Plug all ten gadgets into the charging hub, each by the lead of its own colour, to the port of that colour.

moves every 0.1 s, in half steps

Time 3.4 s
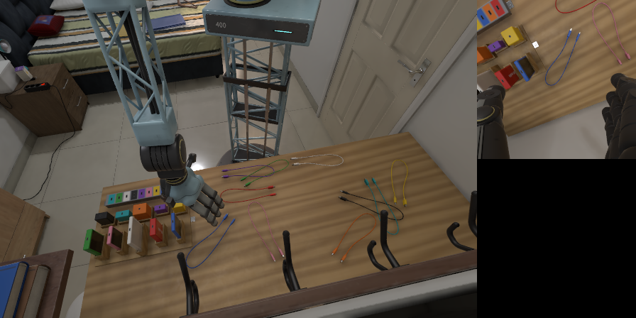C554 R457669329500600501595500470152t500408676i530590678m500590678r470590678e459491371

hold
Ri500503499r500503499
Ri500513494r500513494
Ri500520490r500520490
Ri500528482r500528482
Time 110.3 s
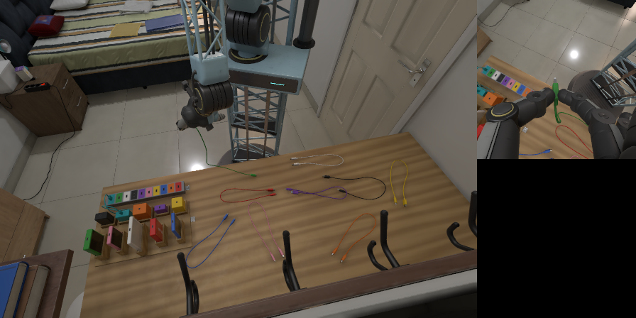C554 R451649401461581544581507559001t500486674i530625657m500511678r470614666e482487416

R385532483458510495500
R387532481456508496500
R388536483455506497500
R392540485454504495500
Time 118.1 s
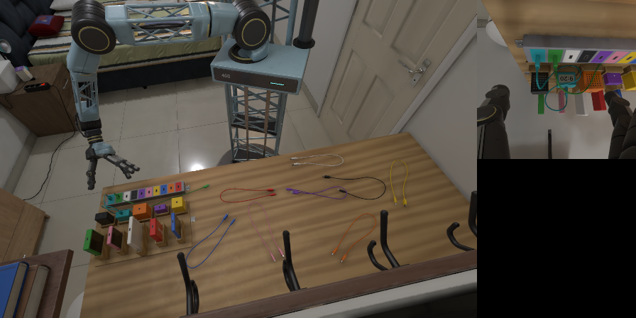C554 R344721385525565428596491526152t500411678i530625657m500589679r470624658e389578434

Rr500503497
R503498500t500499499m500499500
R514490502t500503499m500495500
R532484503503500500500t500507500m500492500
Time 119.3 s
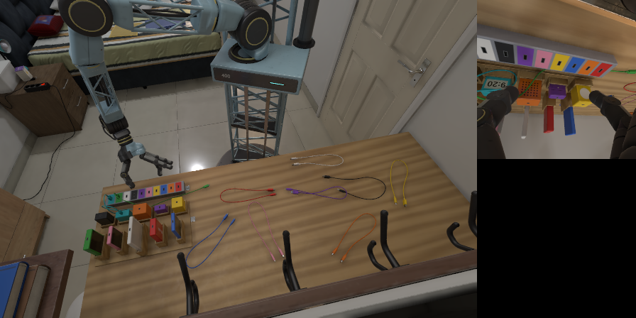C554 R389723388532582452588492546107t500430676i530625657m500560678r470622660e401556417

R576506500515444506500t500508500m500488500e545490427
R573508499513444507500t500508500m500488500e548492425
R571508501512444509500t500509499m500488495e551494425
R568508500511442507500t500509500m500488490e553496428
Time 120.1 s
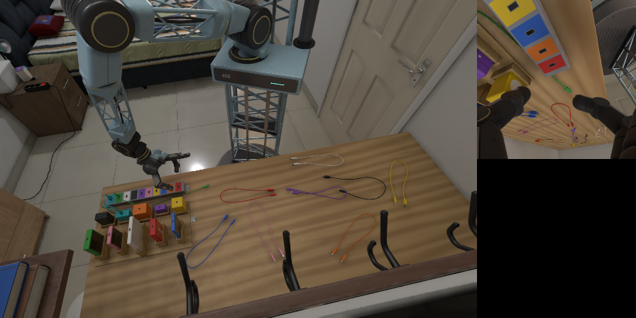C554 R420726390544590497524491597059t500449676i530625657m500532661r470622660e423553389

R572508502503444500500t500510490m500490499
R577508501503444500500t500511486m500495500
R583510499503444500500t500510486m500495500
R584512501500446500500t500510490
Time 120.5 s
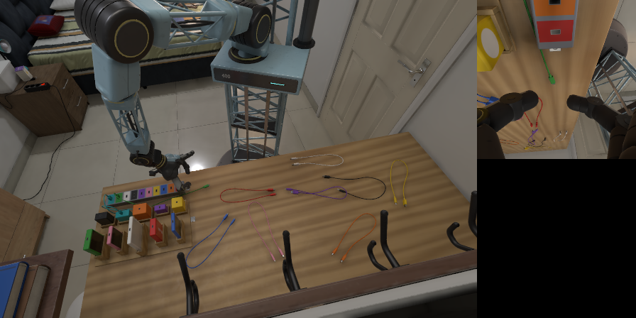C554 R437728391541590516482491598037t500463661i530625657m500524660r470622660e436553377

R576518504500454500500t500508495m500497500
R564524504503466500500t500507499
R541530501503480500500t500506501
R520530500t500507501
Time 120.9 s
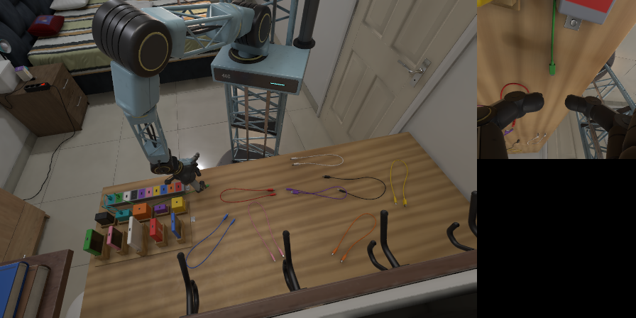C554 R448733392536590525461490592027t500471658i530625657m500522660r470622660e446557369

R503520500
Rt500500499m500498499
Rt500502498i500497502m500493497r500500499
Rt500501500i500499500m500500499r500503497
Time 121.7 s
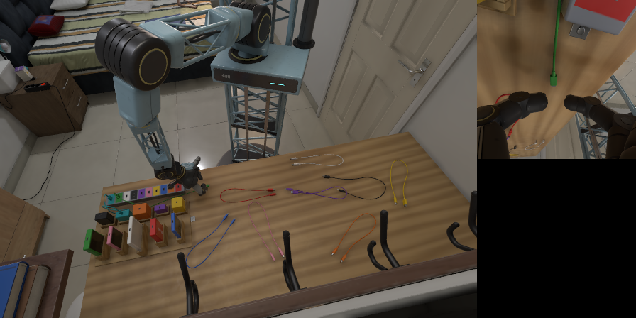C554 R448743392536590526460490591022t500476658i530625656m500521660r470623658e444564368

R499564498498496501500m500501500
R502550499
R500532500r500502498
R499516498500500500500
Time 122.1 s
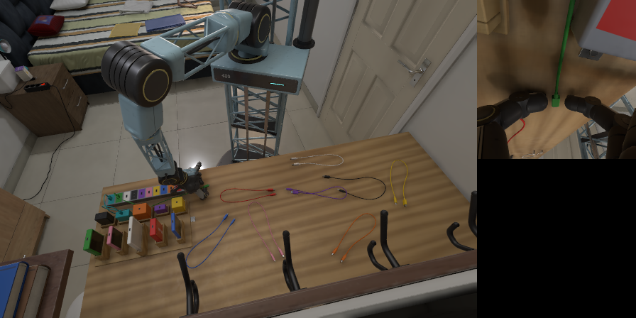C554 R448752391535590526458490590022t500476657i530625657m500522660r470623658e442575366

hold
hold
hold
Rt500502501m500497500r500502498
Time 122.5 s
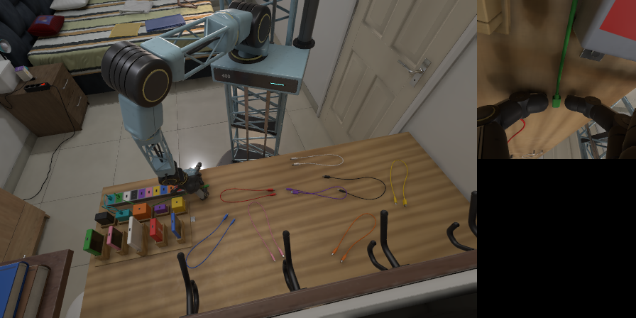C554 R448752391536590526458491590022t500477657i530625657m500522660r470623659e442575366

Rt500504501m500495500
hold
Rt500503501m500495500
Rt500503501m500495500
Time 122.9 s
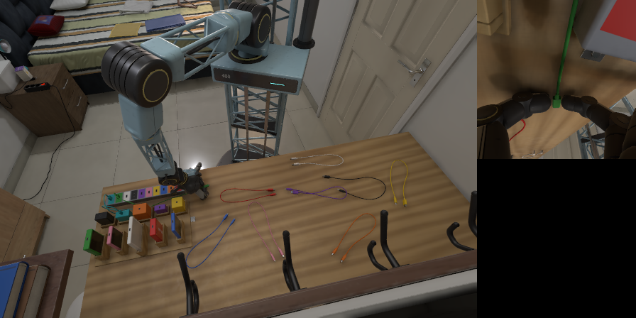C554 R448752391535590526458491590012t500480657i530625657m500516660r470622659e442575366

Rm500495500
Rt500503501m500495500
Rt500503501m500495500
Rt500499501m500499500
Rt500501499i500499501m500495497r500501499
R500500503t500503499i500497502m500494497
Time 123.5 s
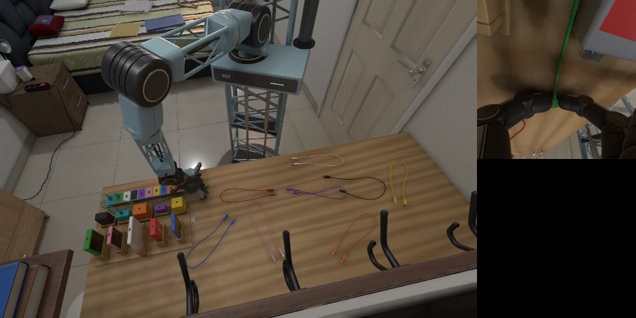C554 R448752391535590526458490590007t500482657i530625657m500512660r470622660e442575366

R500496503i500497503r500499500
R501490502
R501486502i500496503
R500486500t500504498m500494497r500501499
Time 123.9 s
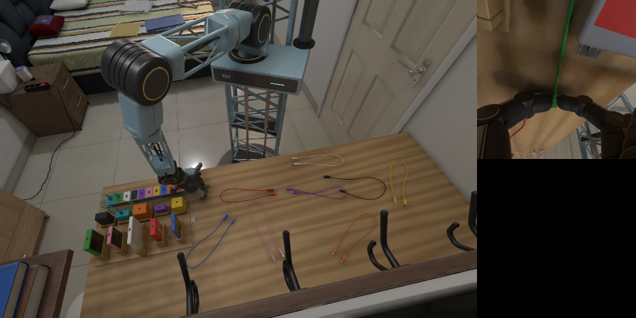C554 R448750392535590526458490590005t500482658i530621660m500511660r470616664e442574366

Rt500505498i500496504m500493497r500502499
Ri500493505m500492496r500501499
R500500500t500506497i500492506m500491496r500501499
Rt500507497m500490495r500499501
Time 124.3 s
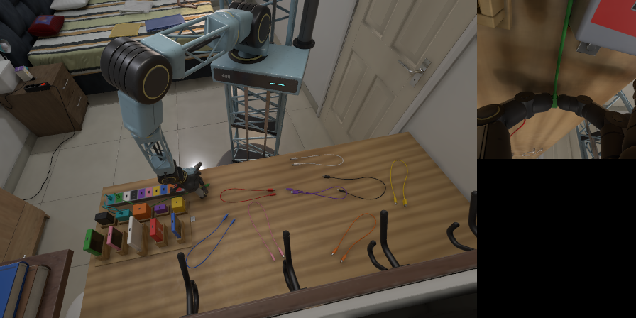C554 R448749392535590526458490590005t500482658i530613666m500511660r470616664e443573366

R497488500t500508496i500494504r500495503
R494468499i500495503m500489494r500495504
R479448496498500501500t500508495m500488493
R458432495498500507500t500509495i500495503m500487492r500495503
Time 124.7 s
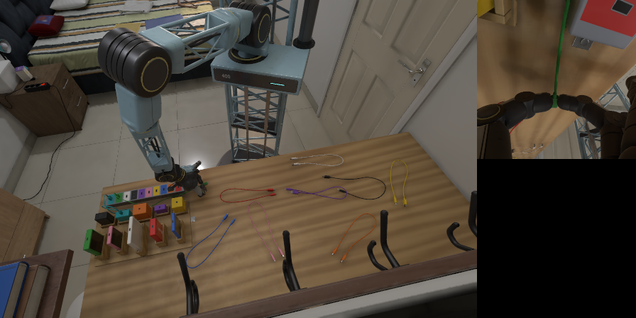C554 R446743391535590526458490590005t500483658i530607670m500511661r470613667e444567367

R435422492493500513500i500495503m500486492r500499501
R421418490490502520500t500510494i500495503m500485491
R409420490490502526500i500496502r500498501
R406426487488502527500t500511493i500496502m500484490r500499501
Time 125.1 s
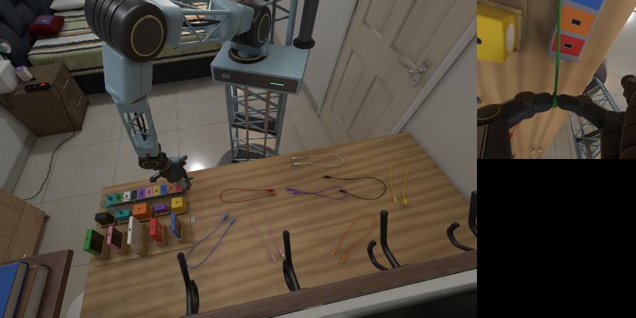C554 R429726389522596519461491591005t500483658i530602673m500511661r470610669e446548373

R405430485486502531500m500483490
R405430488486502534500t500512493i500499500
R405430488486504534500i500501499m500482489r500505497
R407432488487504535500t500513492i500503498m500481488r500504497
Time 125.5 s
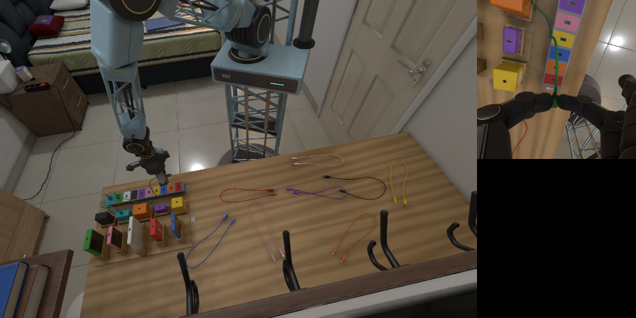C554 R408711385499600508465492593004t500483658i530600674m500511661r470609670e446532383

R406432487487504538500i500504498r500504497
R406434487487504538500t500513491m500480487
R408436483485504539500t500514491m500479487r500499500
R409438477485504539500m500479486
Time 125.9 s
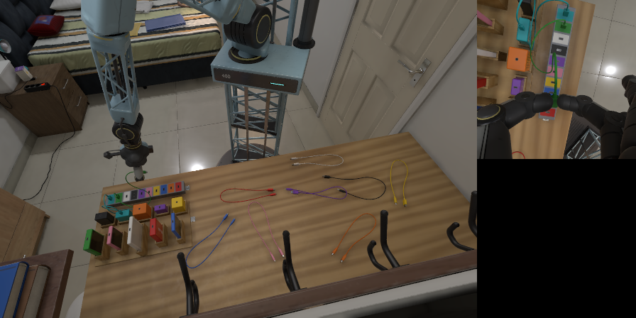C554 R387696381472596498469493595004t500483658i530603672m500511661r470612667e445521393

R409442467486504541500t500515490m500478485r500497502e488480530
R410448456488504540500m500477485r500495503
R415458439488504540500
R420470426488504540500t500516489i500499500m500476484
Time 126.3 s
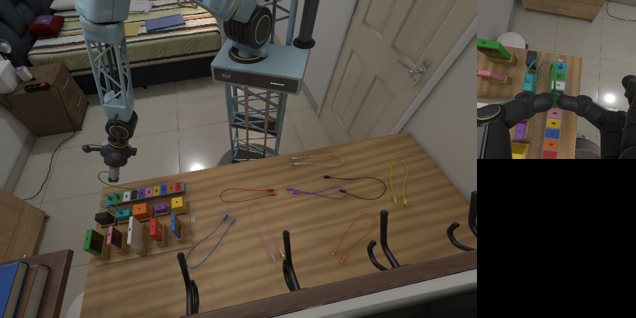C554 R367685372446583490474494596004t500483659i530603672m500511661r470607670e444519396

R433486410488504540500m500476483r500497502
R448502396488504540500t500517489i500499501m500475483r500496502
R465518386489504539500
R477532382490504536500t500518488i500498501m500474482
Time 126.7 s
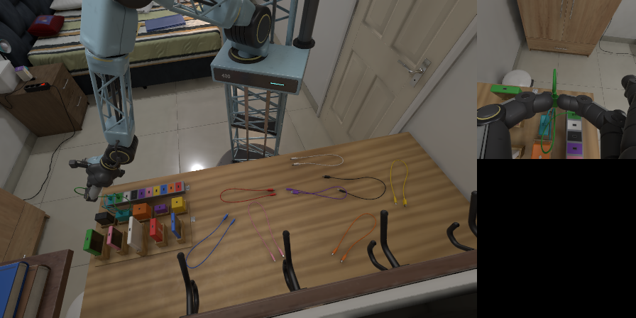C554 R354683351425564486478495597004t500483659i530603672m500511661r470603673e447532382

R484540378491504535500t500518487i500497501m500473481r500498501e528614412
R487544379493504533500e529620420
R490548392494502528500t500519487i500498501m500472480r500497501
R491552411494502522500
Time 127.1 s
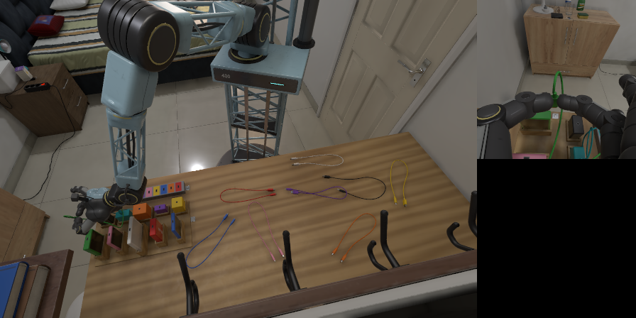C554 R350691326412545486482496598004t500483659i530600674m500511661r470600674e453556366

R496552440495502516500t500520486i500498501m500471479r500497501
R501548469t500520485i500498501m500470478
R501536489
Rt500518487i500496502m500473481r500497502
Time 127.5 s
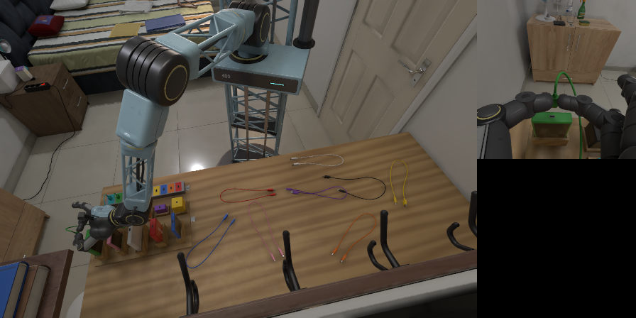C554 R349700318409538486484497599004t500483659i530598675m500511661r470598674e455570360

Rt500515490i500493503m500478486r500493503
Rt500511492i500493503m500483490r500493503
Ri500497502m500484490r500496502
Ri500501500r500501500
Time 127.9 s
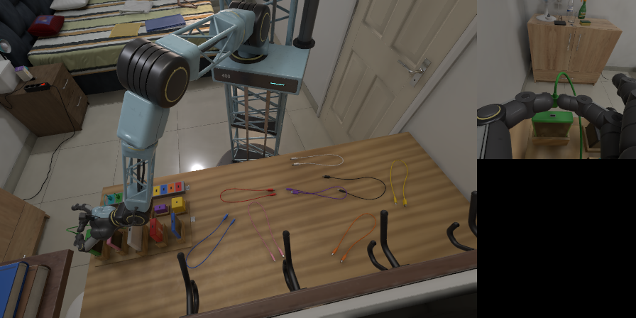C554 R349701318409538485483497598004t500483659i530592677m500511661r470592677e455571360

hold
R500510500498498501500
R503526500495498504500e495528496
R503532500495498504500e493530498
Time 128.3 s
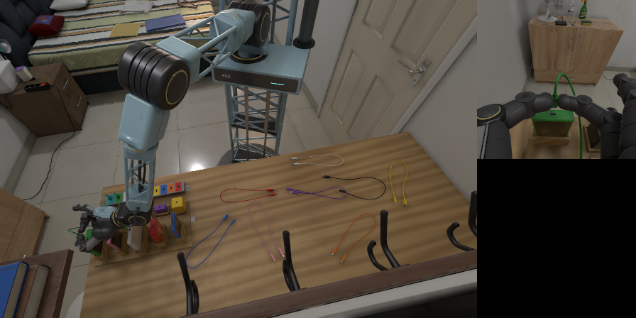C554 R349703318409537484482498598004t500483659i530593677m500511661r470593677e454574360

R503526500e493526498
R501516502
R500512500
R500510500
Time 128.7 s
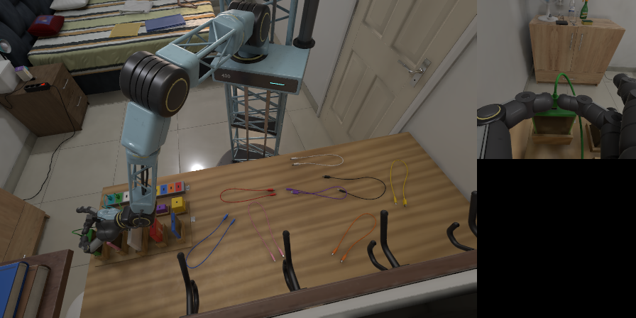C554 R349708318408536483482499598004t500483659i530593677m500511661r470593677e453578359

R500510500
R500508500
Rt500513491i500501499m500481488r500501499
Rt500515490m500478486
Rt500517488m500475483
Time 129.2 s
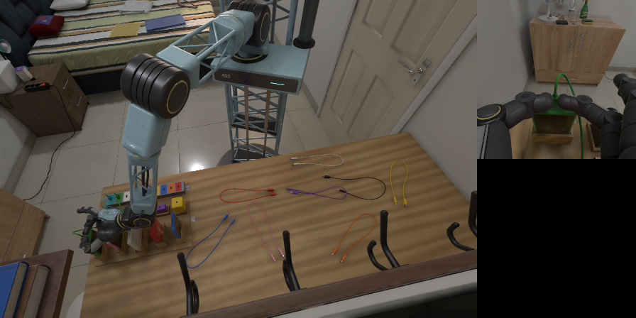C554 R349708318408536483482499598004t500483659i530594676m500511661r470594676e453579359

Rt500519486m500471479
R500508500t500521484m500468476
R500514500
R500520500
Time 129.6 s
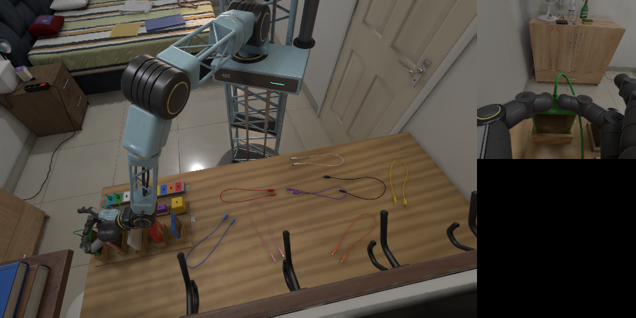C554 R349709318408536483482499598004t500483659i530594676m500511661r470594676e453579359

R500520500
R501518502
hold
hold
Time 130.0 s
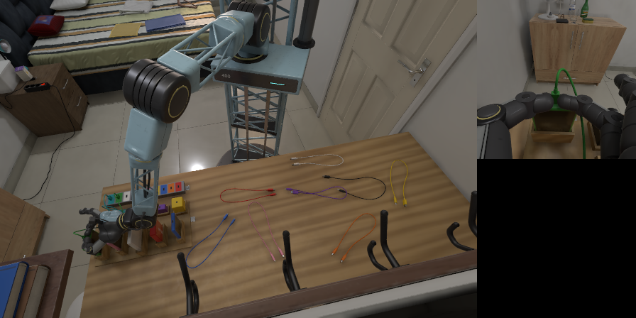C554 R350711317408536483481499598004t500484658i530594676m500511662r470594676e453582359

hold
Rt500520486m500469476
R500502500t500510494m500484490
Rt500499500m500499500
R503500500m500501500
R507500502t500499500
R512496503t500498500m500502500
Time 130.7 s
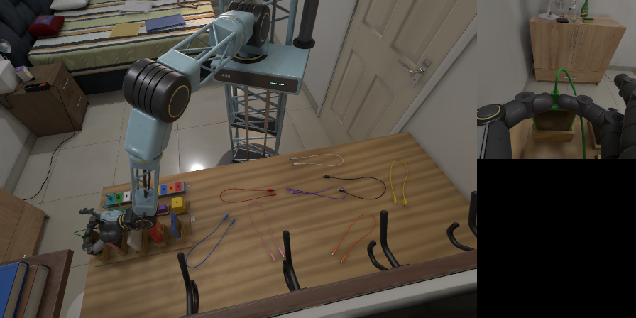C554 R350711317408536483482499598005t500483658i530594676m500512662r470594676e453581359

R521490504t500497500i500506498m500504500r500506498
R529480505t500494500i500513494m500507499r500513494
R532468506t500492500i500519489m500509499r500520489e517460499
R534440504t500492500i500516490m500509499r500518489e518438504
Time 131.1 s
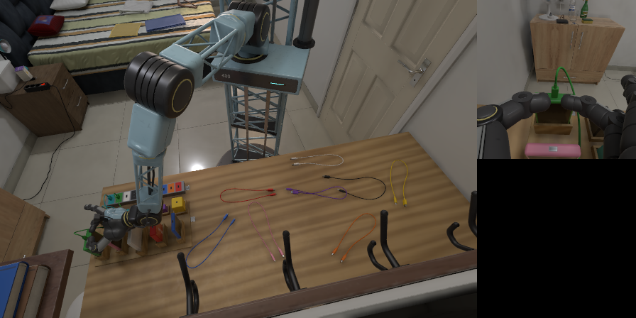C554 R356707319408536483481499598016t500478658i530605671m500518661r470606671e457576358

R529422505t500495500i500516489m500506499r500515489e522422508
R518444504t500498500i500512491r500511491
R505480504i500508493r500508493
Ri500504496
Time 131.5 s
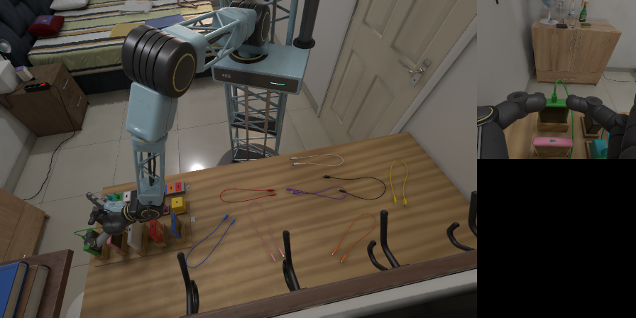C554 R360696319408536483481499598026t500474658i530621660m500523660r470622659e460564360

Rt500501500i500505496
Ri500505496
Rt500493508m500508507
Rt500475518m500528518
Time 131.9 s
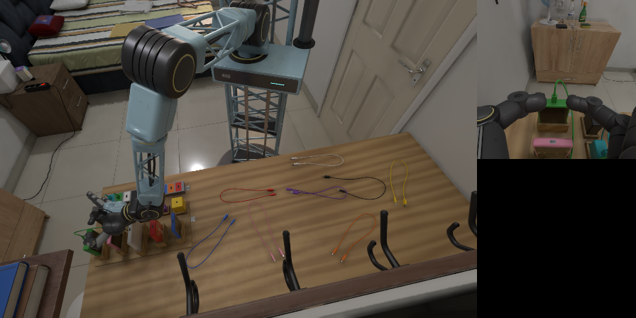C554 R360696319408536483482499598028t500473659i530624658m500525662r470624657e460565359

Rt500451520i500501499m500552519
Rt500445512m500557510
Rt500458503
Rm500520497
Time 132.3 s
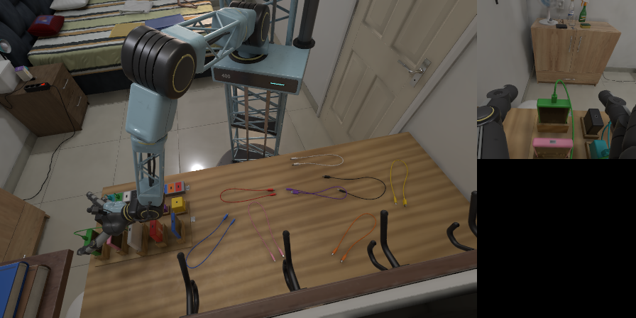C554 R360696319408536483482499598140t500420679i530623658m500584680r470624657e460565359

R500500500t500487497
hold
R503498500t500498499m500499500
R514490505499502498500t500504499m500495500
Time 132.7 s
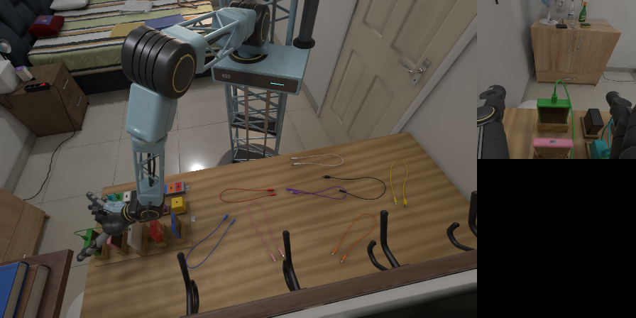C554 R360696319408536483482499598152t500408676i530623658m500590678r470624657e460564359

R532482508498506497500t500508499m500491500
R557488514492514493500t500510499m500490500
R580500522486522488500t500510499m500489499e523470500
R596506527480528487500t500509500m500490500e522468503
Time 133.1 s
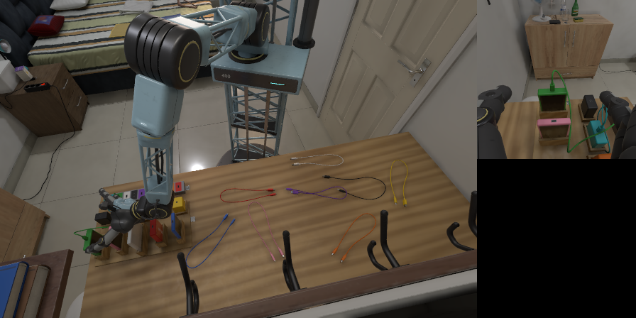C554 R372694323409540489491506599135t500419676i530623658m500578678r470624657e464558360

R604508530476532486500t500507500m500489500e522470503
R607508531473534485500t500506500m500489500e524472502
R606508529472536486500t500506500m500489500e522472503
R604508530471536489500t500507500m500489500e521478501
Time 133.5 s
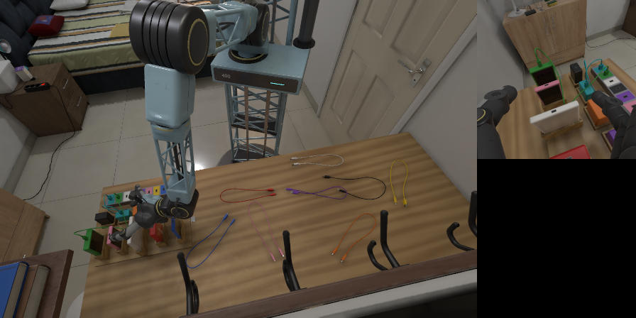C554 R394696330413549502516525595114t500427676i530623658m500564678r470624657e469552360

R604510530470536490500t500508500m500489500e523482500
R604508530469536493500t500508500m500488500e526486498
R606508529468536494500t500509500m500488500e526488498
R606508529471538495500t500509500m500488500
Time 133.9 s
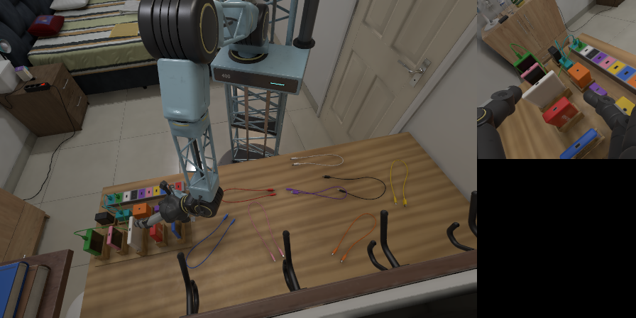C554 R417698337417555512541545580092t500435676i530623658m500551678r470624657e475548360

R606510532474538495500t500509500m500488500
R608508532478538494500t500509500m500488500
R608508532483540491500t500509500m500488500e513492500
R608506528486542485500t500509500m500488500e496490505
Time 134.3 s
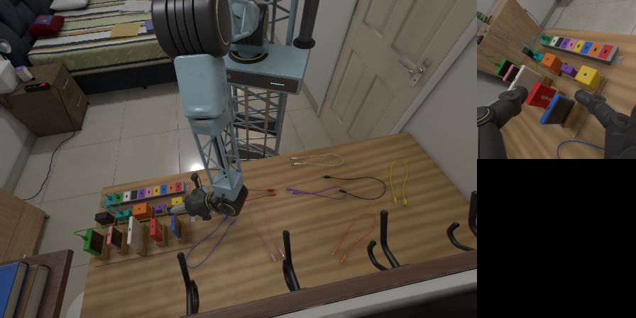C554 R441699344425562524562554556069t500445676i530623658m500537678r470624657e481546360

R603506529488542484500t500510500m500488500e491488507
R604506530487542483500t500511500m500488500
R606508532487542483500t500512500m500489500
R604508530485542481500t500512500m500494500
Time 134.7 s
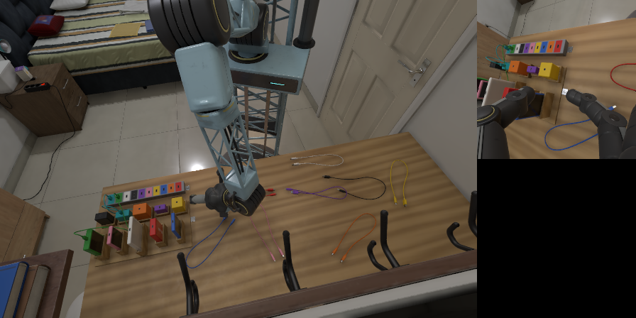C554 R464701351442573537581550529044t500456676i530623658m500523678r470624657e480543361

R602506530482542483500t500512500m500496500
R600504531481542485500t500512500
R603506532479544486500t500513500e493480513
R603508532479544489500t500509499
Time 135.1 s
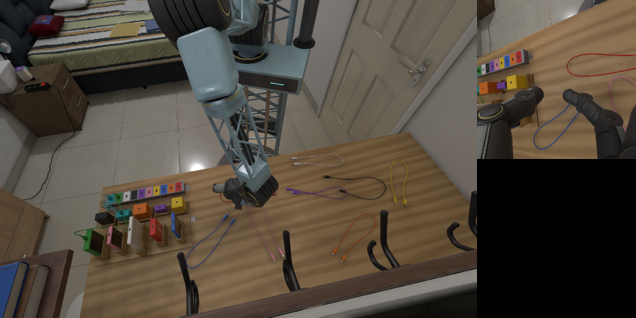C554 R486703358462583540590543495027t500470677i530623658m500520678r470624657e480538364

R600506531477544490500t500508497i500499500m500487495r500498502
R603504532477544493500t500502500i500501498m500499500r500501500
R601506533477544493500t500504500m500502500
R601506533476542496500t500506499i500503497m500495498r500498502
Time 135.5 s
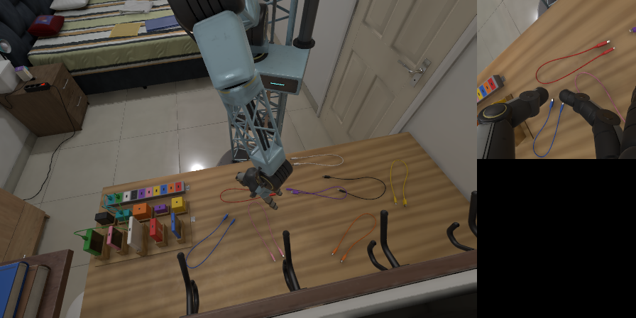C554 R508704365478591534584535460017t500476676i530619662m500516677r470625657e488532365

R600506531476542498500t500500501i500505495m500503501r500500499
R592504530477538500500t500499500m500502501r500501499
R579504527481534502500t500500501i500508493m500506502r500503497e582482508
R571504523484530502500r500505496e580488509
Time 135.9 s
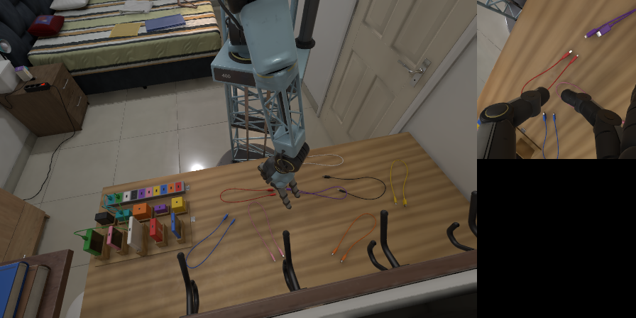C554 R528705371485596523568527432017t500477676i530620661m500518678r470622660e508527367

R568506523485528504500i500505496r500504496e594488513
R567504521485526504500r500502498e599490517
R567502521486526505500e593492519
R570504522486528508500e593498522
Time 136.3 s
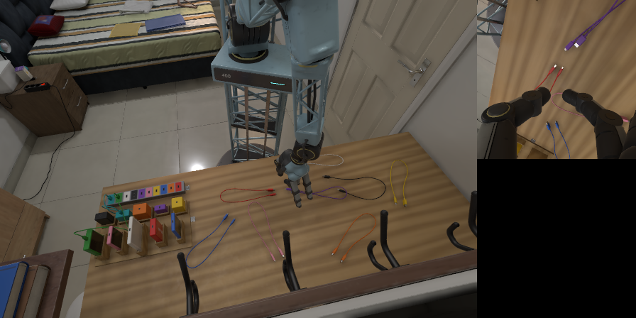C554 R543706376486598516552521417017t500479676i530624657m500519678r470625657e528525371

R577506524485530509500e595502525
R586504527485532509500e594504526
R590504529486534511500e587510524
R592506530485534514500e580518522
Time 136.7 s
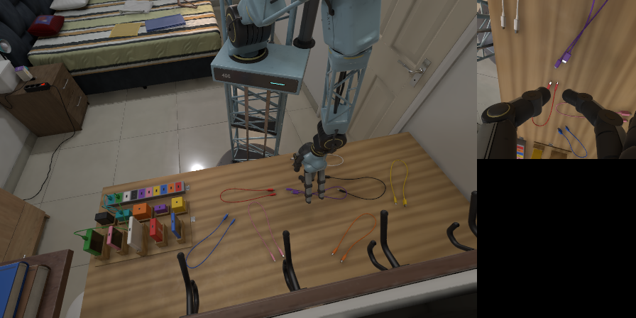C554 R561707382481598509529514405017t500479676i530624657m500519678r470625657e548526376

R600508531485536514500e589522527
R610508534487538515500e598526535
R613506534488538517500e594528536
R613508534491536517500
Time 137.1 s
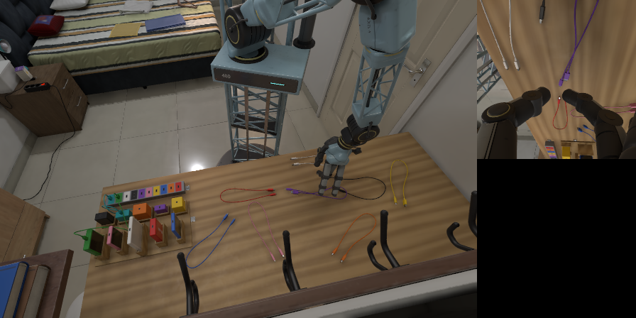C554 R583709389471596505500505400017t500479676i530624657m500519678r470625657e568532383

R613508534492536516500
R610512534494534515500
R597518531495528514500
R576524522497520510500
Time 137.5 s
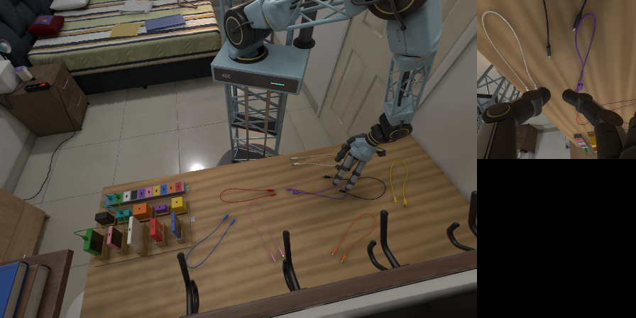C554 R606712396461592509474499403017t500479676i530624657m500519678r470625657e584543389

R543530513498510504500e531544501
R515530503
R503518500
hold
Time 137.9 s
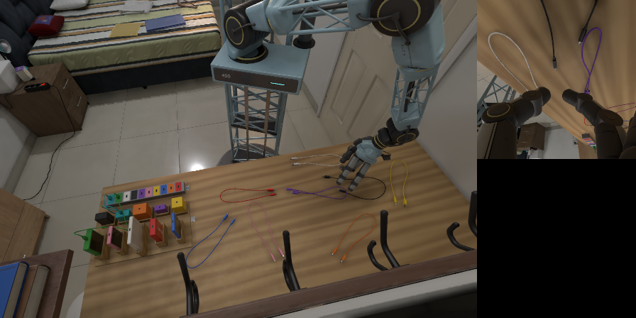C554 R612717398459591510470497405017t500479676i530624657m500519678r470625657e589550389

R498500501500500500500
R497500500
hold
R498504501
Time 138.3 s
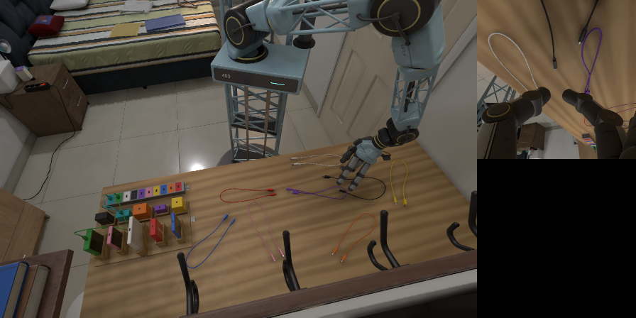C554 R612717398459591510470497405017t500479676i530624657m500519678r470625657e589550389

R494520502501498504500
R489542506503494510500
R486564508505490519500
R483578508505488526500
